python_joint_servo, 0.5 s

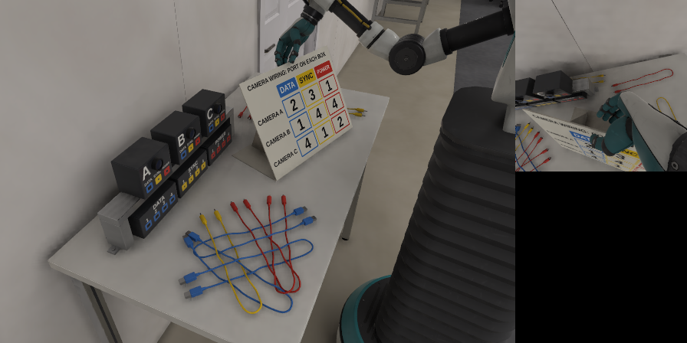R joints 53 -5 69 23 -99 46, 648 -66 265, -25 71 -66, 85 -18 -50, 35, tips 15 23 124, 21 72 125, 4 73 125, -12 74 122, -27 76 109. Torso joints 452. Base. Camera 132 956 722, 41 -67 -62, -85 -52 1
arm.servo_j([0.932, -0.091, 1.209, 0.402, -1.729, 0.809])
arm.gripper.move(0.035)
arm.move_thumb(0.015, 0.023, 0.124)
arm.move_index(0.021, 0.072, 0.125)
arm.move_middle(0.004, 0.073, 0.125)
arm.move_ring(-0.012, 0.074, 0.122)
arm.move_little(-0.027, 0.076, 0.109)
torso.move(0.452)
base.move(0.000, 0.000, 0.000)

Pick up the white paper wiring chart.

arm.servo_j([0.869, -0.102, 1.256, 0.390, -1.718, 0.801])
arm.gripper.move(0.037)
arm.move_thumb(0.015, 0.020, 0.124)
arm.move_index(0.021, 0.073, 0.125)
